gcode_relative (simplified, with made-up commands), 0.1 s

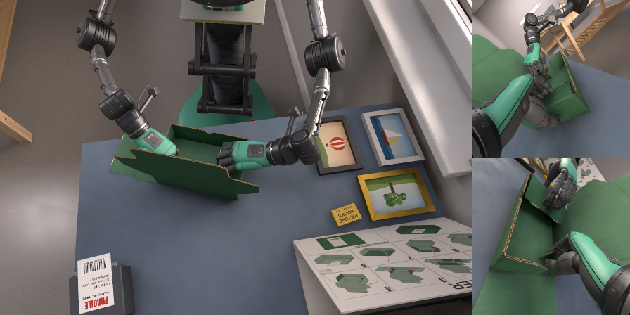R 585 -97 854, 23 4 -97, 46 88 14, 0, tips 15 42 124, 21 54 126, 3 53 125, -12 52 119, -28 50 109. L 567 89 877, -1 -29 -96, 3 96 -29, 56, tips 15 -13 124, 21 -81 125, 4 -85 125, -13 -80 121, -28 -81 109. Base. Camera 881 112 1626, -40 -3 -92, -8 100 0

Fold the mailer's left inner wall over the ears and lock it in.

T2 G91 G1 X0.5 Y0.1 Z-2.2 A1.9 B-0.2 C-1.2 S45.8
T2 M100 (index) 0.1 1.3 0.0
T2 M100 (middle) 0.0 1.1 0.0
T2 M100 (little) -0.1 1.5 0.0
